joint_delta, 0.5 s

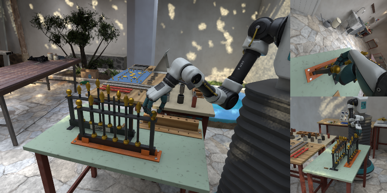R joints 14 8 111 -6 -89 2, 479 -310 246, -3 -18 -98, 99 -12 -1, 30, tips 15 23 124, 25 65 125, 6 70 126, -10 43 56, -22 42 51. Torso joints 444. Base. Camera 854 233 585, -48 -80 -38, -87 50 4

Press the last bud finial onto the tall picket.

R498581568576433531519t500492500i499514500m500509499r500497509l501498507 B500500500
